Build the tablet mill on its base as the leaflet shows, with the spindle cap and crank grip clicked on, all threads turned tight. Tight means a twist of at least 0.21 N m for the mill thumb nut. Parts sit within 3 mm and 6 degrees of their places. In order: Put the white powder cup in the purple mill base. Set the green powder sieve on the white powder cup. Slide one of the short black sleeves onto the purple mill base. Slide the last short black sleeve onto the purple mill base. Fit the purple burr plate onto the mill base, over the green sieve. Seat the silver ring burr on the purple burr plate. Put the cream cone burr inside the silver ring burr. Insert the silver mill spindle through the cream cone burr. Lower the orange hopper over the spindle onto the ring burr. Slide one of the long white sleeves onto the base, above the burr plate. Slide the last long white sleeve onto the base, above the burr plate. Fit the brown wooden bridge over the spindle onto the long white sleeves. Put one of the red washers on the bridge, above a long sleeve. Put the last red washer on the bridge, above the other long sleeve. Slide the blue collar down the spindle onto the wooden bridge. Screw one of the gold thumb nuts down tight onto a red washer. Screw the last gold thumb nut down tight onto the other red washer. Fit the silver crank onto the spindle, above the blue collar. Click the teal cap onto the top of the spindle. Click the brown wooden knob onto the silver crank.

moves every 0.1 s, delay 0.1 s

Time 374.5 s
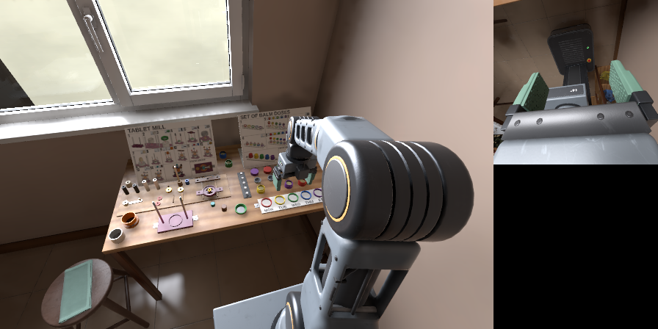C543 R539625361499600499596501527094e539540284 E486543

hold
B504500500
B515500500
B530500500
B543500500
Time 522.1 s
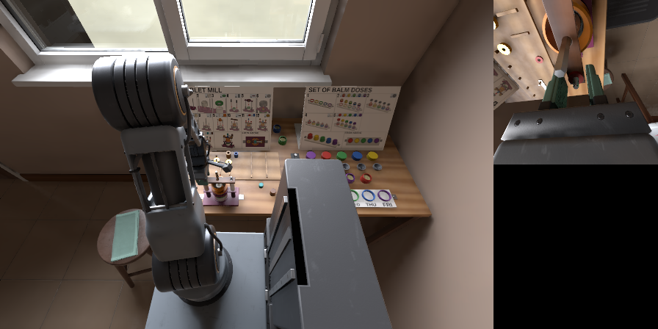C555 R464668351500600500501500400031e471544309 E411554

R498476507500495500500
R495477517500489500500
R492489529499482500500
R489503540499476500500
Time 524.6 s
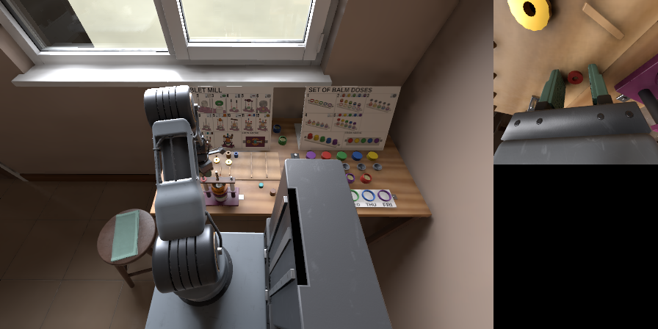C555 R455702379500600499568499427038e463577340 E411554

R500500500500500500477
hold
hold
hold
hold
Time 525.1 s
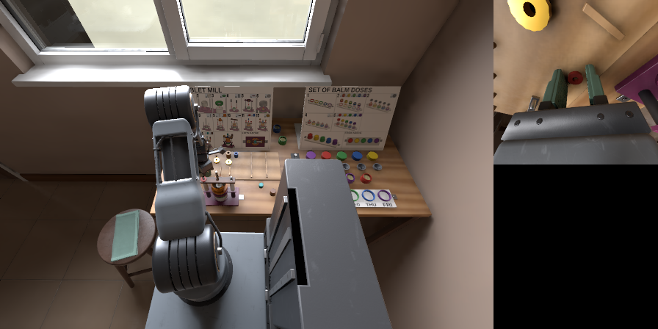C555 R455702379500600499568499427031e463577341 E411554

hold
hold
hold
R500487500500500500490
R500474500
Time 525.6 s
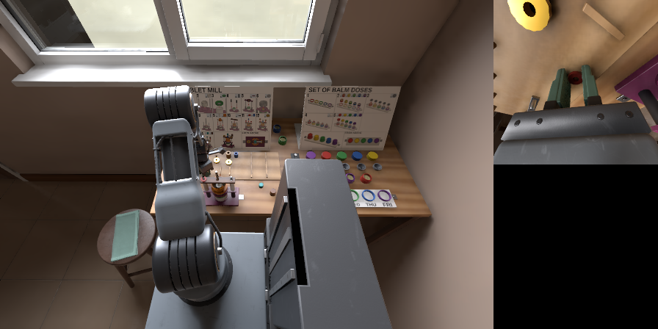C555 R455702379500600499568499427021e463577340 E411554

R501460499500501500500
R502453497500502500500
R506449494500504500500
R511450490499507500500
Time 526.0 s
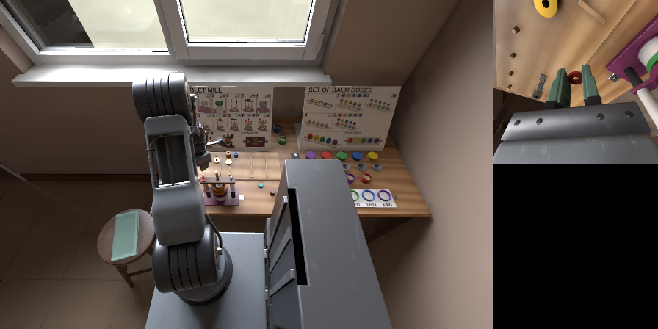C555 R455684378500600500566500425020e465566333 E411554

R518453486499511500500
R523457481500514500500
R528462476500517500500
R531466473499519500500
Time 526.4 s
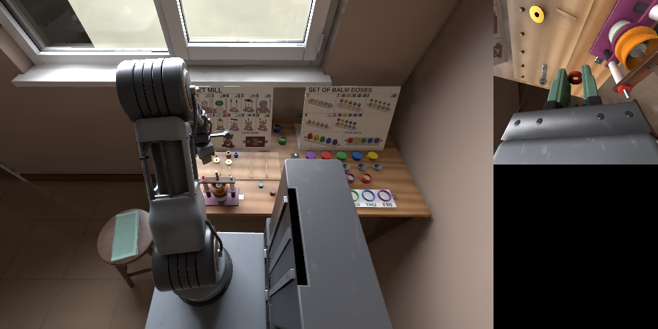C555 R464664372499600500553500415020e470551320 E411554

R533470472499521500500
R534472471499522500500
R535477470499522499500
R534486471499521499500
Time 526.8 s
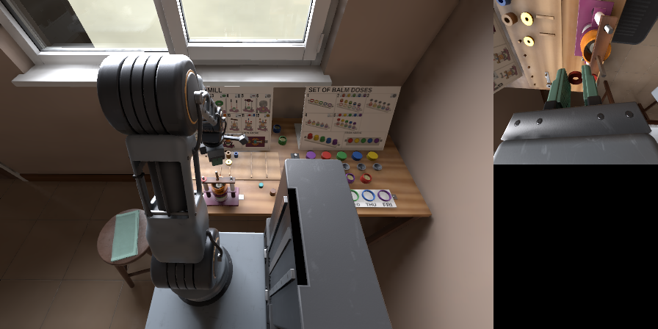C555 R478652360499600500525500403020e477541304 E411554

R528503476500517500500
R520518483500513500500
R511525491499507499500
R505523497
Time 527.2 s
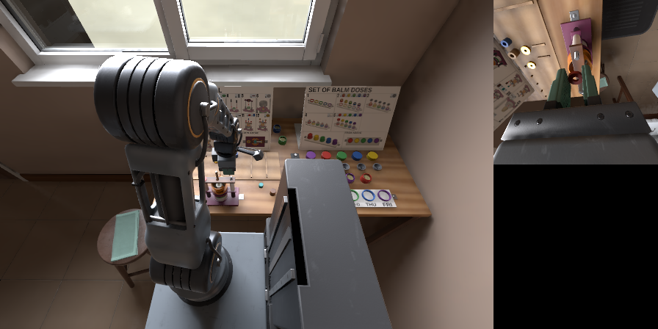C555 R489654352499600500502500400020e481539297 E411554

R501514499
hold
hold
hold
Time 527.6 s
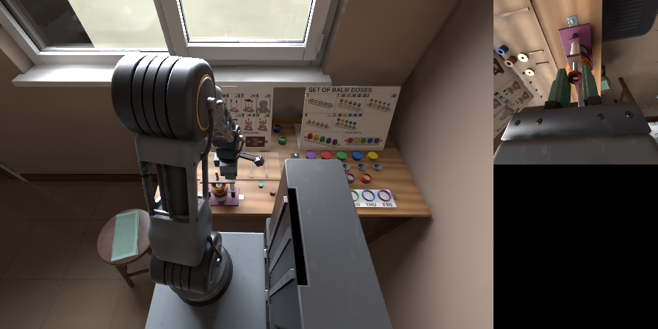C555 R489659351500600499502499400020e482541302 E411554

R500500500
R500502500
R500504500500501500500
R500505500
R500506500
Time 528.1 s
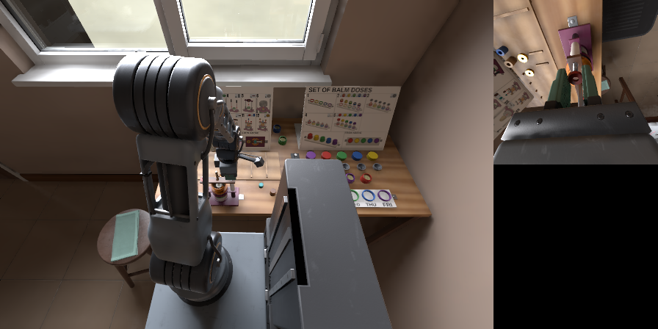C555 R489660351500600499501499400020e482541303 E411554

R500506500
R500505500
R500505500
R500505500
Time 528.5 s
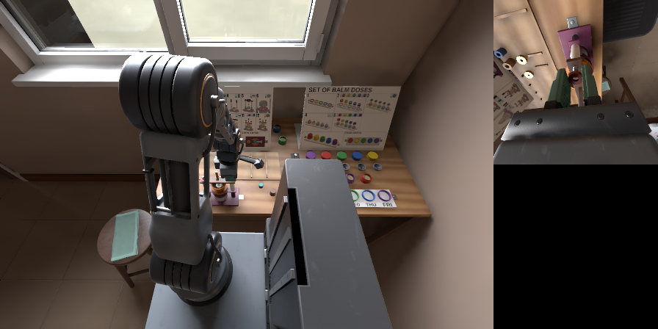C555 R489663351500600499501499400020e482542305 E411554

R500505500
R500505500
R500505500
R500505500
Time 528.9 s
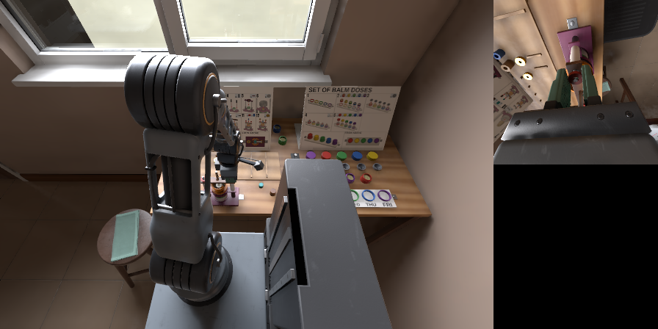C555 R489665351500600499501499400020e483543307 E411554

R500505500
R500505500
R500505500
R500505500
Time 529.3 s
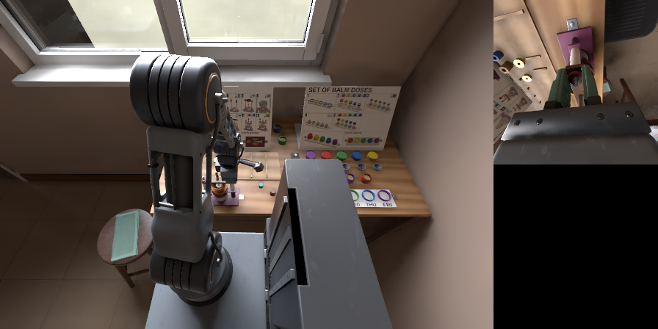C555 R489667351500600499501499400020e483544309 E411554

hold
hold
hold
R500501500500500500510
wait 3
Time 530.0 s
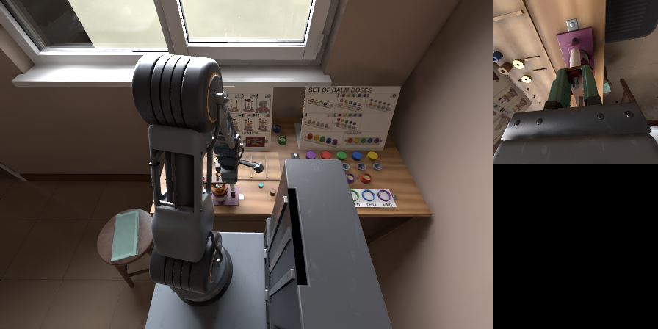C555 R489668351500600499501499400020e483545310 E411554

hold
hold
R500494501500500500505
R500482502
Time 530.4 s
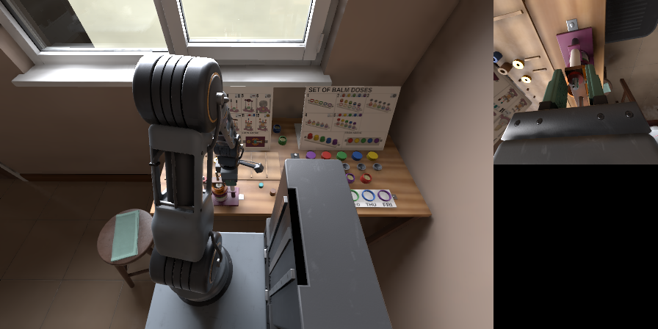C555 R489668351500600499501499400030e483545310 E411554

R500476508501499500500
R500479520
R501489533500498500500
R501503543499497500500
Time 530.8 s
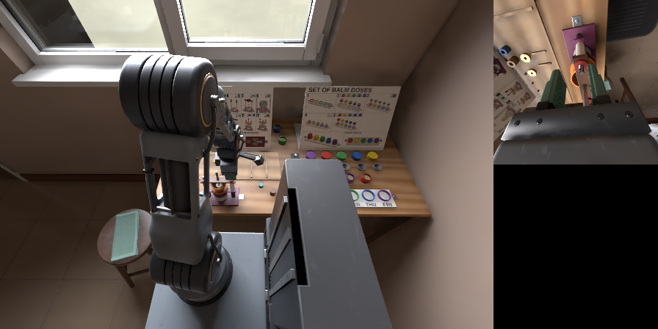C555 R489660356500600500502500400035e482542306 E411554

R501513548500497500500
R501519549500498500500
R501521548500498500500
R501521548501497500500
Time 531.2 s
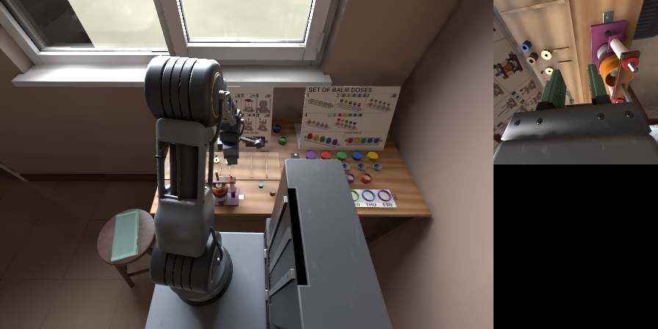C555 R489664375500600499505499400035e483551319 E411554

R502523547501497500500
R502526545501497500500
R501531541
R501537534501498500500
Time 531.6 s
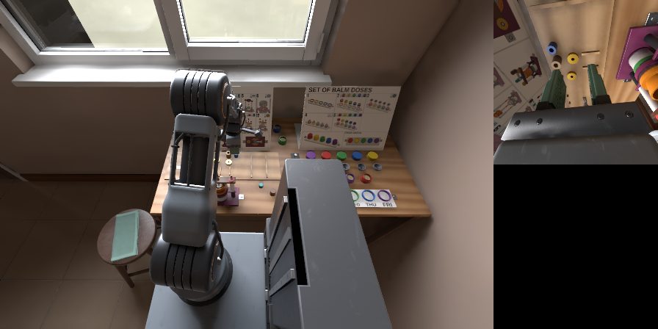C555 R489674394499600499510499400035e484565334 E411554

R501536523
R500529512
R500518505
R500509501
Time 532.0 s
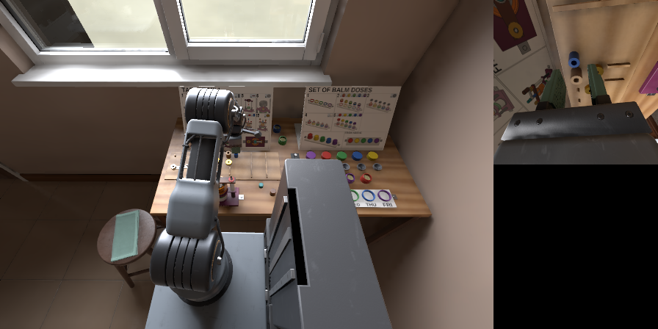C555 R489688405499600499511499401035e484581343 E411554

hold
hold
hold
R500510500
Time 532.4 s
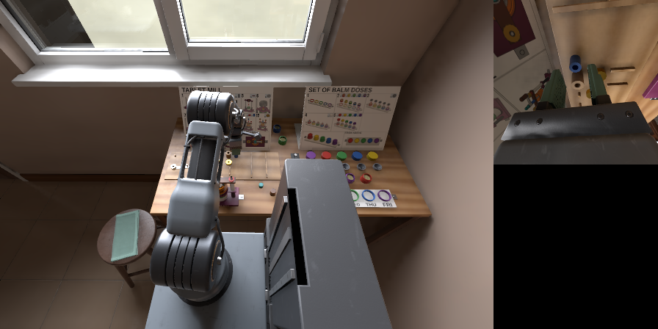C555 R489690405499600500511500401035e484582344 E411554

R500520500
R500524500
R500520500
R500512500
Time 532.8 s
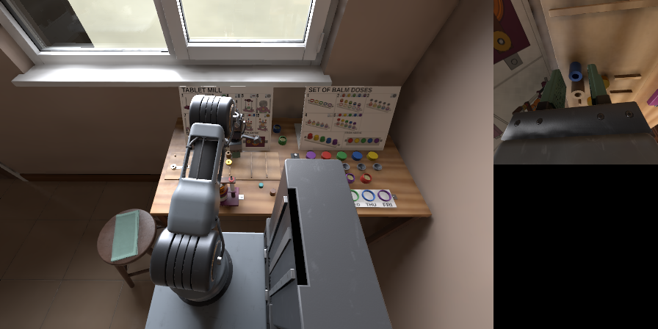C555 R489697405499600499511500401035e484587346 E411554

hold
hold
R500500499500500500477
hold
hold
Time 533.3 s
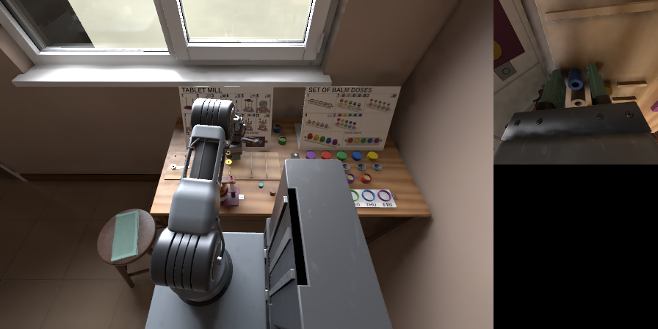C555 R489700405499600500511500401035e484589347 E411554

hold
hold
hold
hold
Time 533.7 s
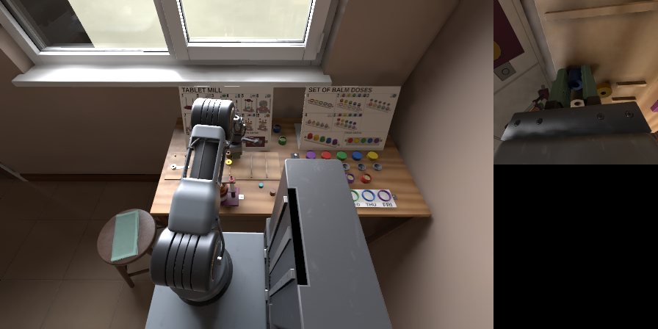C555 R489700405499600500511500401019e484589346 E411554

hold
R500486500500500500490
R500471499
R499457496500499500500
R497451490499498500500
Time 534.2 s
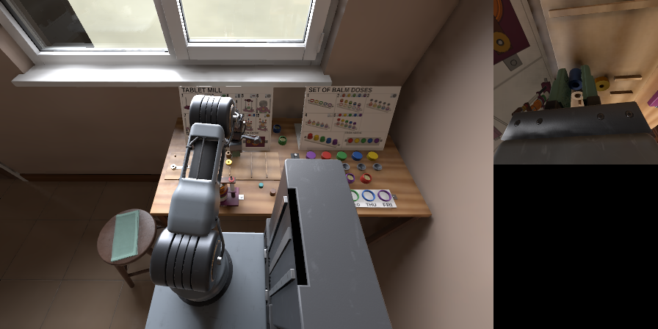C555 R489694405499600500511500401019e484585345 E411554

R495448482499496500500
R492451473500494500500
R490458463500491500500
R488465456499490500500
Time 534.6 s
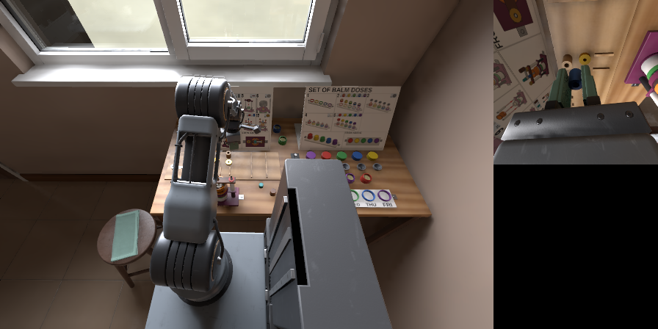C555 R488676400500600500516500401019e483566335 E411554

R488470453499490500500
R487472451499489500500
R487474450499489500500
R487474450499489500500
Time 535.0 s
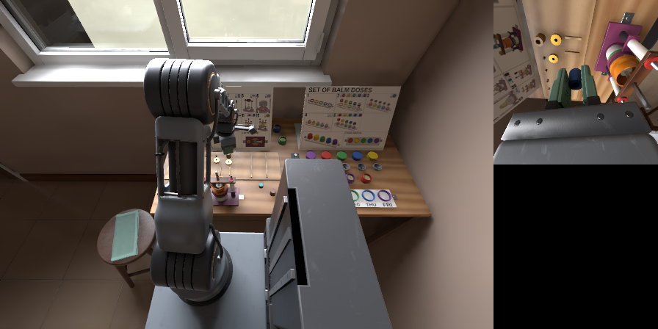C555 R484661381500600500530500404019e480550318 E411554

R487476450499489500500
R487479453499489500500
R490489463499492500500
R494498476499495500500
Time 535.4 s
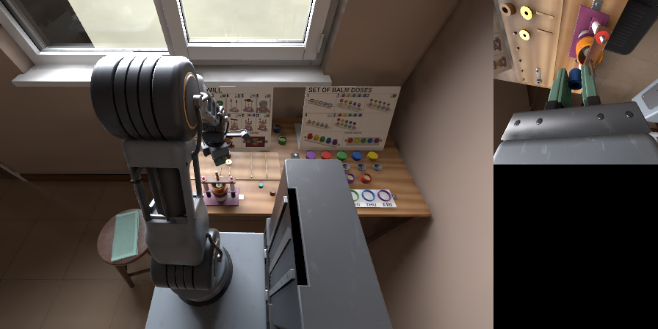C555 R478649358500600500546500411019e478539298 E411554

R497502488499497500500
hold
hold
hold
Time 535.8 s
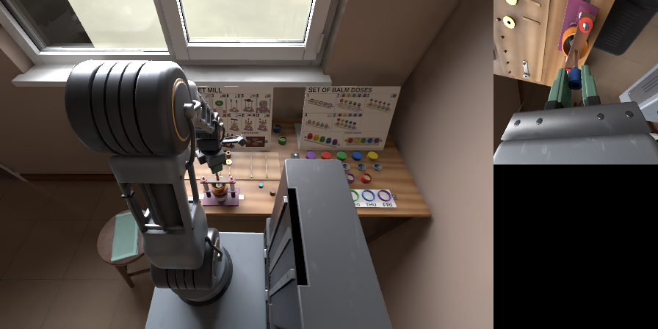C555 R477649351500600499551499414019e477537293 E411554

hold
R500501500
R500504500
R500505500
R500505501
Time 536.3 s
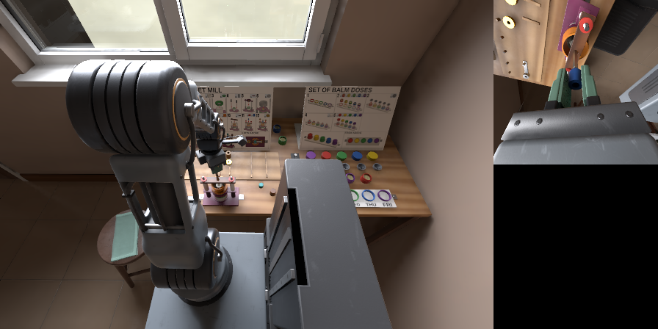C555 R477650351500600499551499414019e477538294 E411554

R500504500
R500504500
R500505500
R500505500
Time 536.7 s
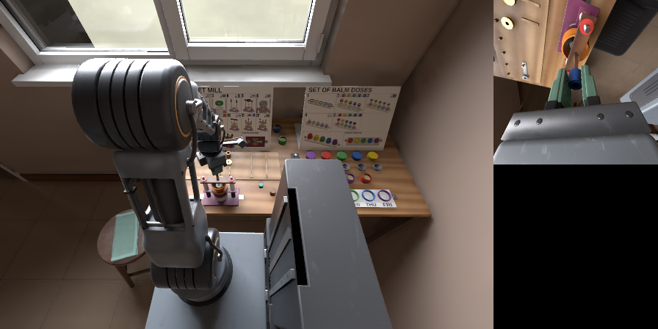C555 R477652351500600499551499414019e477538295 E411554

R500505500
R500504500
hold
hold
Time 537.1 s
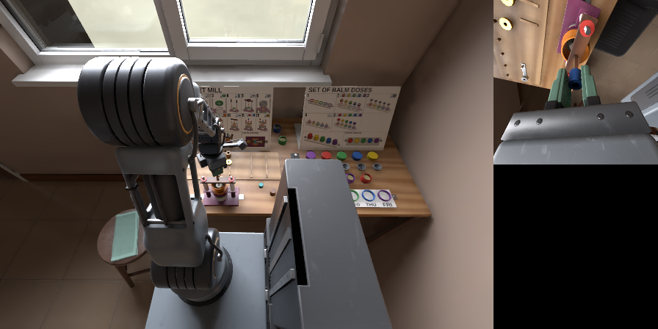C555 R477654351500600499551499414019e477539297 E411554

hold
R500510500
R500520500
R500525500
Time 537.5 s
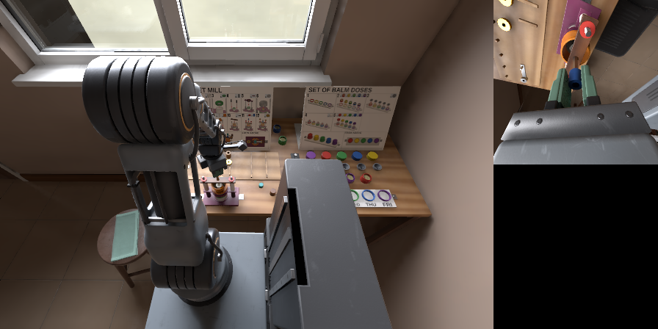C555 R477657351500600499551499414019e477539299 E411554

R500523499
R500517499
R500511500
R500505500
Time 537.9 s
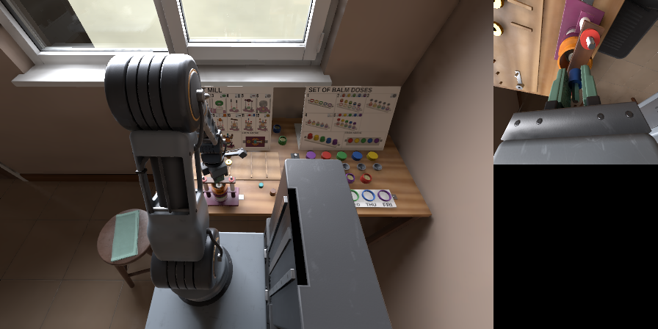C555 R477665351500600499551499414019e477543307 E411554

hold
hold
R498500500
R497500500
R497500500
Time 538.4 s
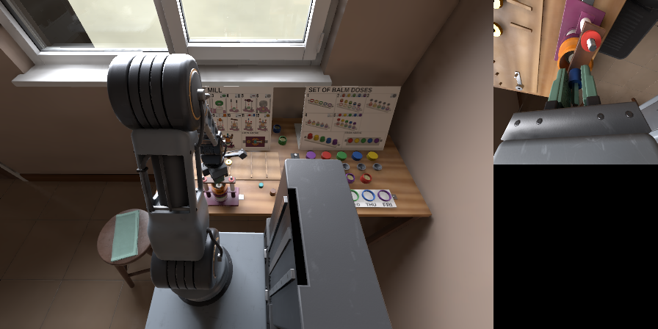C555 R476666351500600499551499414019e477543308 E411554

R498500500
hold
hold
R501500500
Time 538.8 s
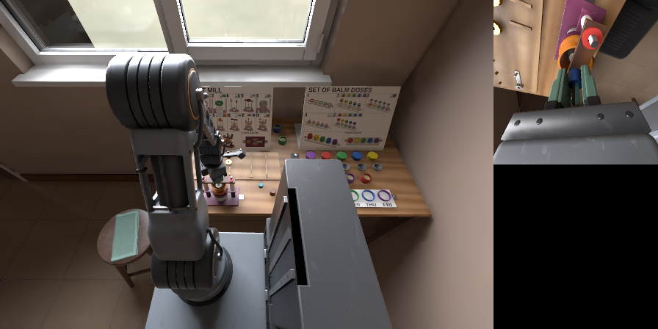C555 R476666351500600499551499414019e477543308 E411554

R502500500
R502500500
hold
R501500500
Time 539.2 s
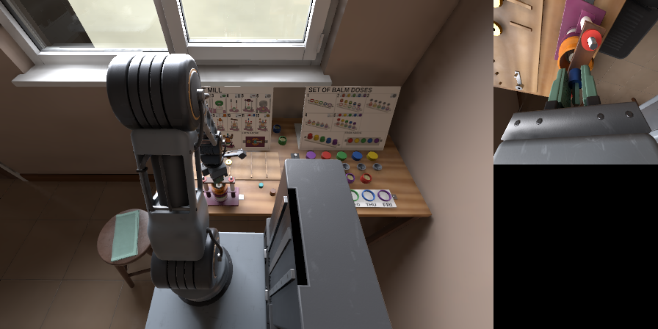C555 R476666351500600499551499414019e477543308 E411554

hold
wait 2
R500500500500500500510
hold
hold
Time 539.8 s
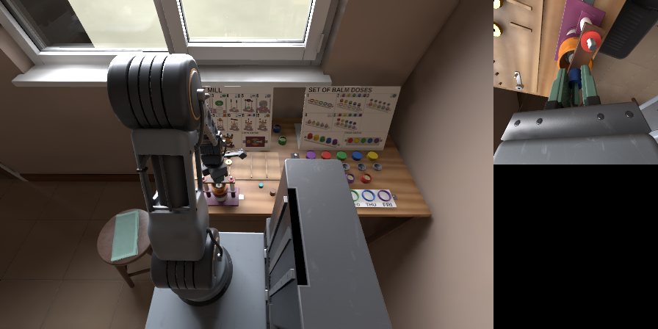C555 R477666351500600499551499414019e477543308 E411554

hold
hold
hold
R500494500500500500515
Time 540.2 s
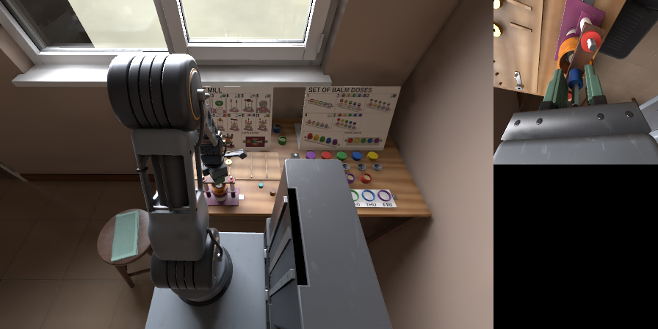C555 R477666351500600499551499414029e477543308 E411554

R500483500
R500469501500499500500
R499458504500497500500
R498461512500492500500
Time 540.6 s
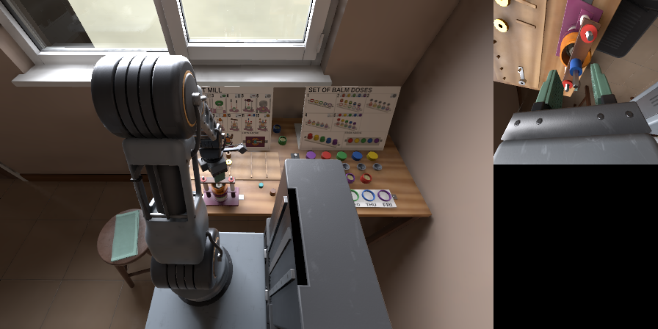C555 R477657351500600499552499414044e477540302 E411554

R496474522500486500500
R494494532500480500500
R492513540500474500500
R491526543500472500500
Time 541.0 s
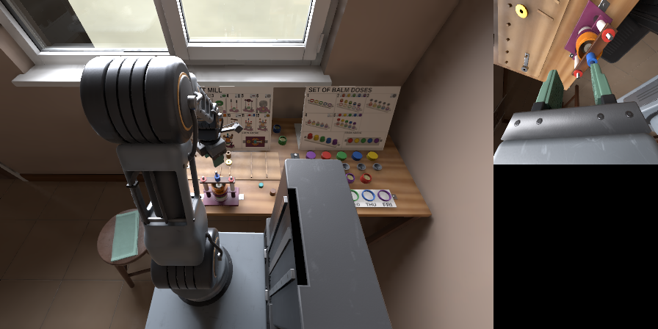C555 R474649362500600500570500429044e477539299 E411554

R491532544500472500500
R492534543500472500500
R492535542500472501500
R492537540501474501500
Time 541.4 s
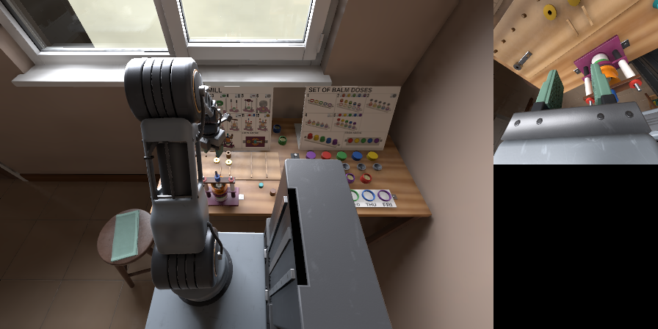C555 R470662380500600499593500464044e475550319 E411554

R493541536501477500500
R494545529501481500500
R496548522501485500500
R498544514501491500500
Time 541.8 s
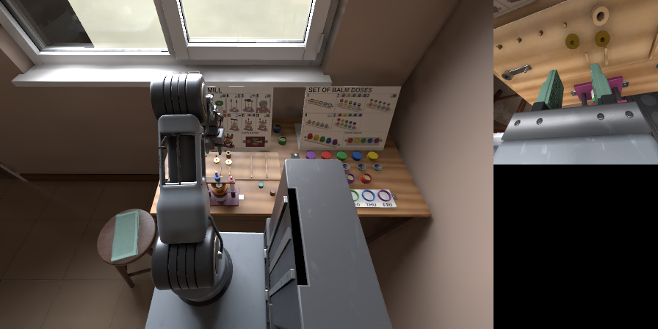C555 R467680394499600499600501495044e473566335 E411554

R499534506501496500500
R499521502
R500509500
R500502501500500500500
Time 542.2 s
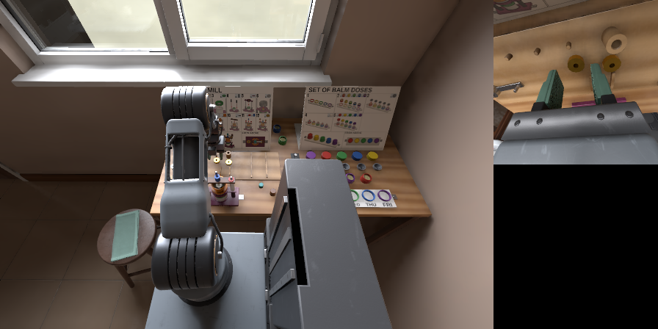C555 R466692396500600499600500501044e472578342 E411554

hold
hold
R500504499500497500500
R500508499500494500500
